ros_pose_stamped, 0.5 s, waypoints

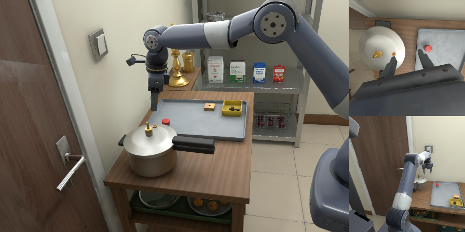R 699 75 1037, 19 6 -98, 56 -82 6, 60. Base. Camera 167 746 1486, 48 -71 -52, -86 -51 -10
pose: {position: {x: 0.6989, y: 0.0753, z: 1.0372}, orientation: {x: -0.949, y: -0.297, z: -0.101, w: 0.002}}
gripper: {position: 0.0597}
base: {forward: 0.0000, left: 0.0000, turn_left: 0.000}

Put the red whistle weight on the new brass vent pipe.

pose: {position: {x: 0.7307, y: -0.0179, z: 0.9566}, orientation: {x: -0.970, y: -0.097, z: -0.220, w: 0.018}}
base: {forward: 0.0001, left: -0.0001, turn_left: 0.000}
